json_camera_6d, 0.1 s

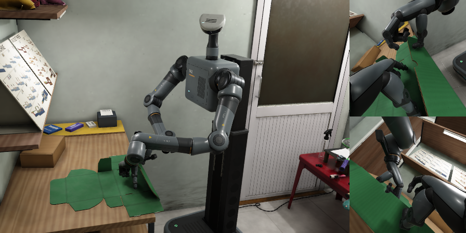R -195 215 1568, -59 79 -17, -54 -54 -65, 27, tips 17 17 107, 27 77 109, 6 44 75, -13 41 67. L -210 297 1503, -4 94 34, 52 31 -79, 77, tips 15 16 120, 29 -110 122, 6 -44 75, -13 -40 67. Base. Camera 807, 4 -94 -34
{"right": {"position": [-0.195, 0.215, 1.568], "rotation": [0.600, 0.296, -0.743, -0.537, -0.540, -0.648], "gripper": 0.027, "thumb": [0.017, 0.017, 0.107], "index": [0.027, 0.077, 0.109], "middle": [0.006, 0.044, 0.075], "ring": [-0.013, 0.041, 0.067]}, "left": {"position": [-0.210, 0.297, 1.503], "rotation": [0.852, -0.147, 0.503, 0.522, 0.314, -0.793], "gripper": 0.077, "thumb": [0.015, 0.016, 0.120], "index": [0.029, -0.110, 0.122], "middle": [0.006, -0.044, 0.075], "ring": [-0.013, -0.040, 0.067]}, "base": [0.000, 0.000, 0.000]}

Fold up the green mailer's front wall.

{"right": {"position": [-0.189, 0.214, 1.576], "rotation": [0.600, 0.291, -0.745, -0.579, -0.484, -0.656], "gripper": 0.027, "thumb": [0.016, 0.015, 0.107], "index": [0.027, 0.077, 0.109], "middle": [0.006, 0.044, 0.075], "ring": [-0.013, 0.041, 0.067]}, "left": {"position": [-0.206, 0.313, 1.508], "rotation": [0.852, -0.163, 0.498, 0.523, 0.331, -0.786], "gripper": 0.061, "thumb": [0.020, -0.001, 0.125], "index": [0.028, -0.096, 0.127], "middle": [0.006, -0.044, 0.075], "ring": [-0.013, -0.039, 0.067]}, "base": [0.000, 0.000, 0.000]}
